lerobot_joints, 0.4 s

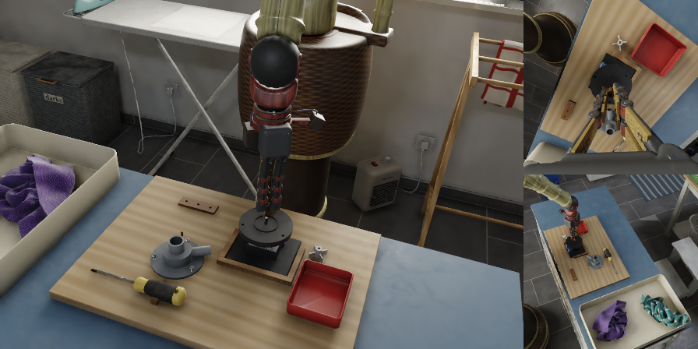R joints -16 25 38 81 0 36 67, 606 165 162, 0 0 -100, 78 62 0, 11. Torso joints 414. Camera 1292 459 759, -74 -33 -59, -44 90 4
{"j1.pos": -15.9, "j2.pos": 25.4, "j3.pos": 37.7, "j4.pos": 80.5, "j5.pos": 0.1, "j6.pos": 36.3, "j7.pos": 67.4, "grip.pos": 8, "t1.pos": 414.0}

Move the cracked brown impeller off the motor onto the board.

{"j1.pos": -17.2, "j2.pos": 23.6, "j3.pos": 38.4, "j4.pos": 82.4, "j5.pos": 0.0, "j6.pos": 35.4, "j7.pos": 68.7, "grip.pos": 0, "t1.pos": 414.0}
